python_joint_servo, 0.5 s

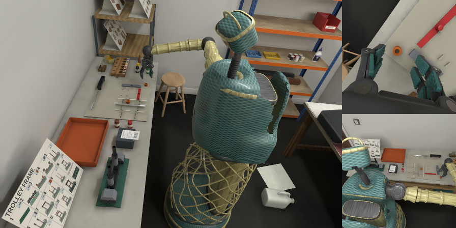R joints 121 96 48 103 85 79 -107, 534 -708 117, 2 1 -100, 91 42 2, 69. Torso joints 707. Base. Camera 399 1040 1223, -5 -75 -65, -99 -2 10
arm.servo_j([2.109, 1.675, 0.836, 1.795, 1.479, 1.373, -1.859])
arm.gripper.move(0.069)
torso.move(0.707)
base.move(0.000, 0.000, 0.000)

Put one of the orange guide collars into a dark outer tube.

arm.servo_j([2.102, 1.668, 0.825, 1.798, 1.460, 1.361, -1.847])
